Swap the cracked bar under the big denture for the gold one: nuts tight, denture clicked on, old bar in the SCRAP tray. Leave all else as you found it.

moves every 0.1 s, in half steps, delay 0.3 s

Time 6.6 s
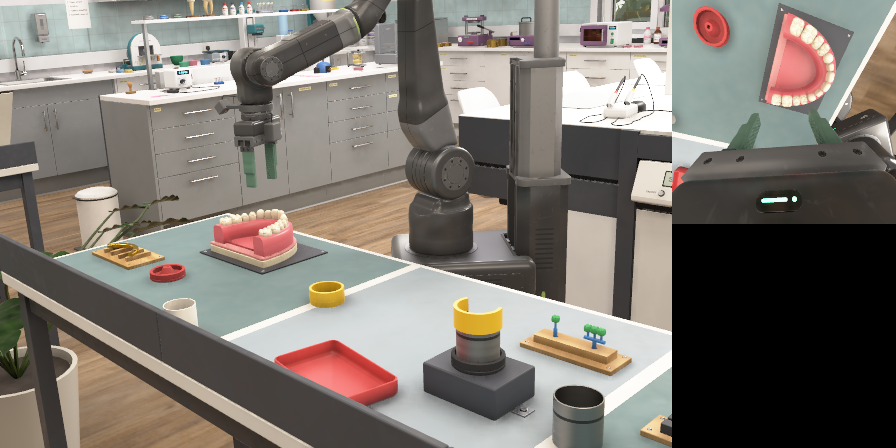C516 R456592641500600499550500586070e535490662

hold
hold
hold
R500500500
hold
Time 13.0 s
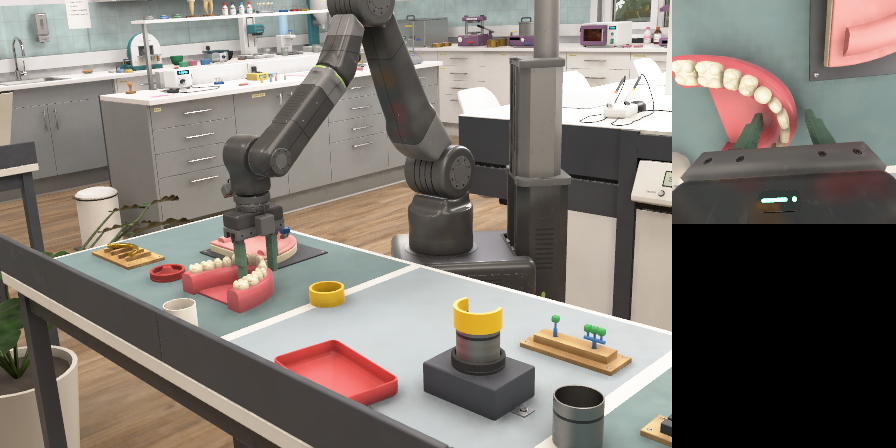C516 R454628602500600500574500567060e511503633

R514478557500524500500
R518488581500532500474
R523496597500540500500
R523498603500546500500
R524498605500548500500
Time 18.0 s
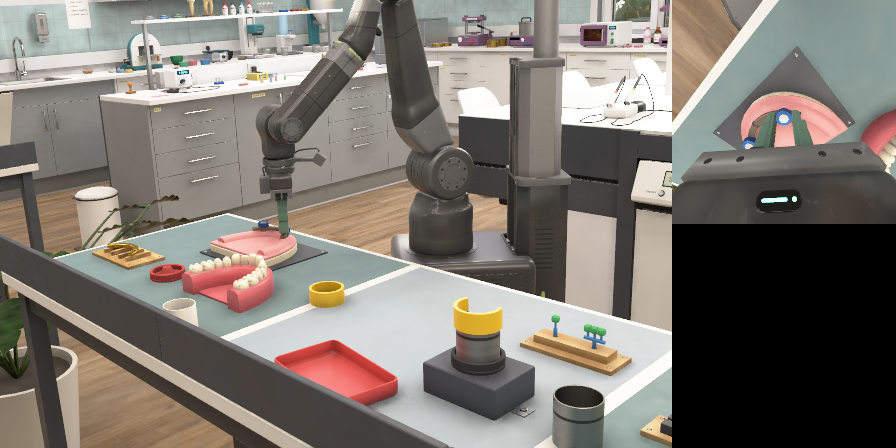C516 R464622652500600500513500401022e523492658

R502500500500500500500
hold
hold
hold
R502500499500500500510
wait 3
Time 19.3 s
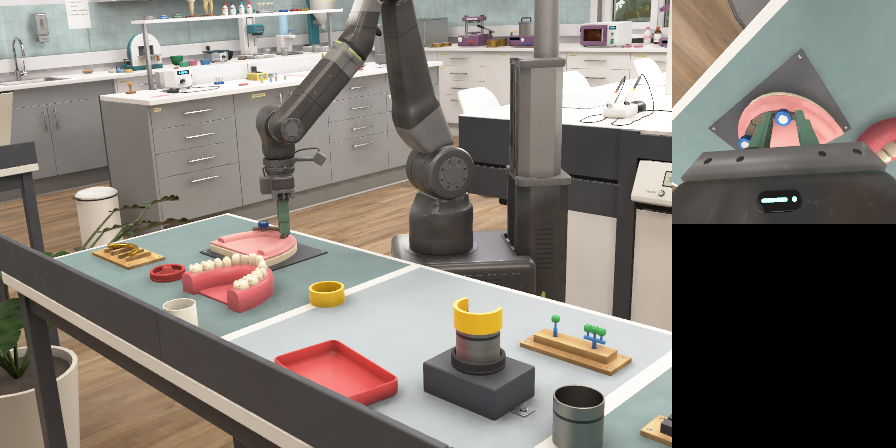C516 R464622652500600500512500401032e523492658

R500500500500616500500
R502498500500616502500
R502498500500616502500
R501500502500616500500
R500500502498616500500
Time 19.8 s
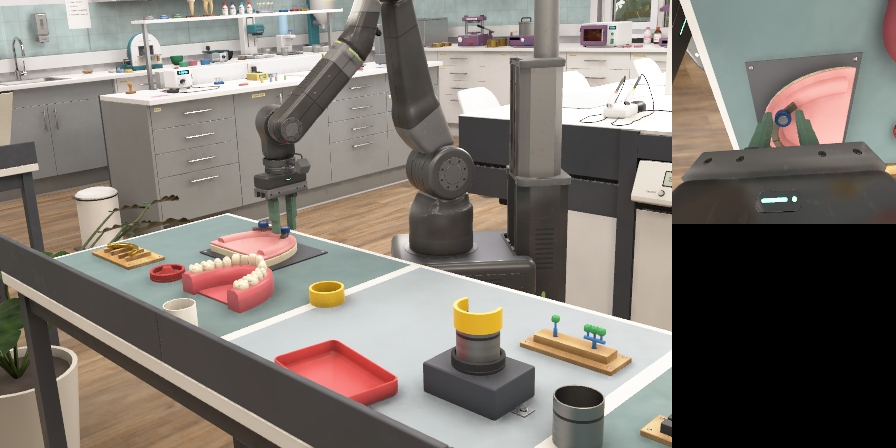C516 R464622652500600500419500441032e523492658

R500500500498616500500
R502498500500616500500
R502500500500616500500
R502500500500616500500
R502500500500616500500
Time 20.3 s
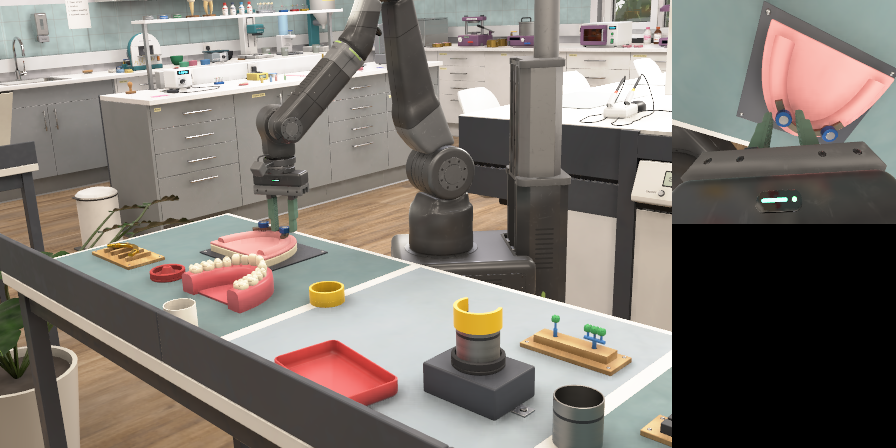C516 R464622652500600500411500546032e523492658

R500498500500616500500
R500498502500616500500
R501500502498616500500
R502500500498616500500
R502498500500616500500
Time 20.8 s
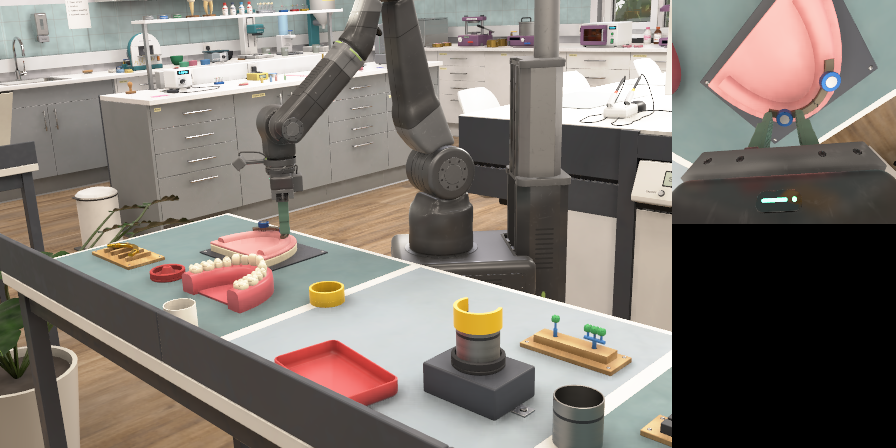C516 R464622652500600500503500600032e523492658

R500500500500616500500
R502500500500616500500
R502500500500598500468
R502498500500552500500
R500498502500516500500
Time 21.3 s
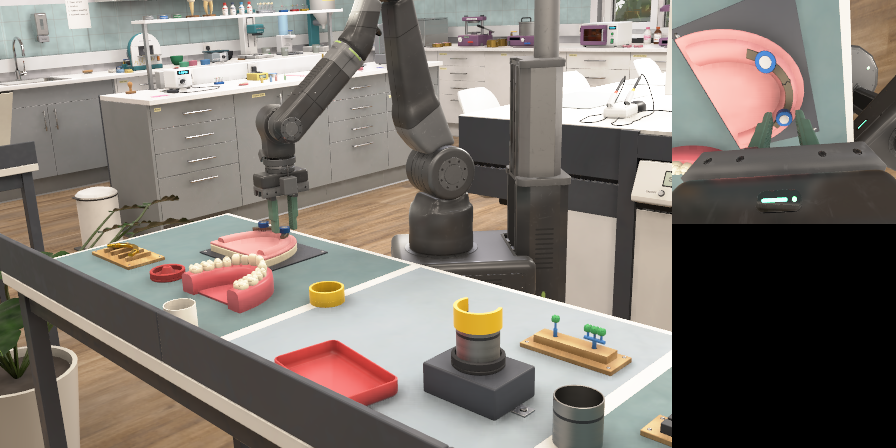C516 R464622652500600500591500542032e523492658

hold
hold
hold
R500500500500480502500
R500500500500434502500
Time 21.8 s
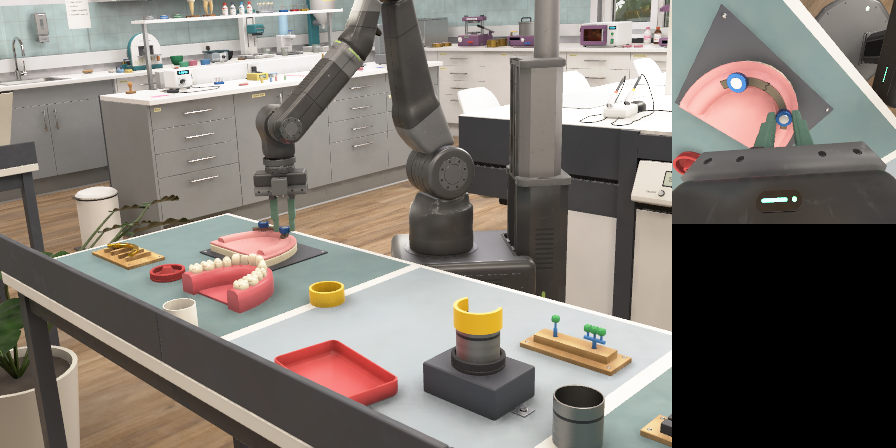C516 R464622652500600500600500497022e523492658

R500500500500398500500
R500500500500386500500
R500500502500384502500
R500500502500384502500
R500500500500384500500
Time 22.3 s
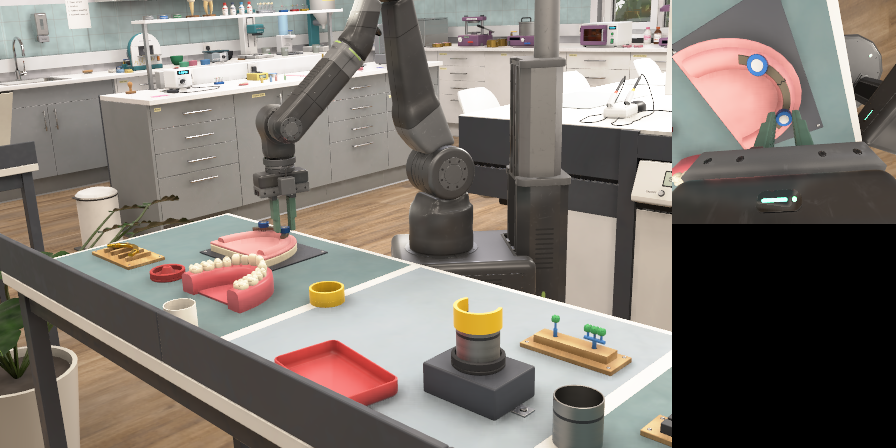C516 R464622652500600500587500550022e523492658

R500500500500384500500
R500500500500384500500
R500500500500382500500
R500500500500382500500
R500500500500384500500
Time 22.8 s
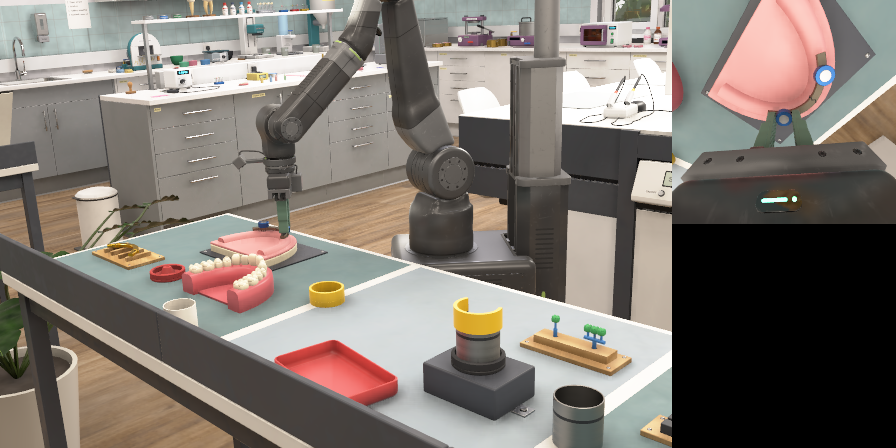C516 R464622653500600500494500600022e523492658

R500500500500384500500
R500500500500384500500
R500500500500384500500
R500500500500384500500
R500500500500384500500
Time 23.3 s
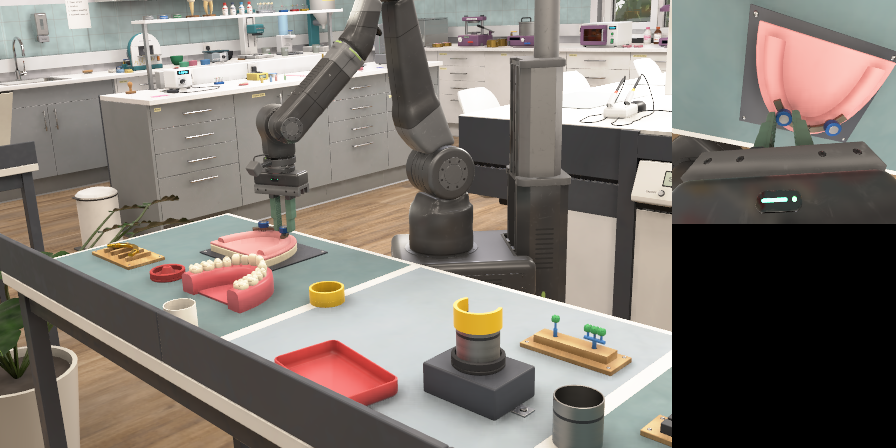C516 R464622653500600500407500537022e523492659

R500500500500384500500
R500500500500384500500
R500498500500384500500
R500498500500384500500
R502498500500382500500
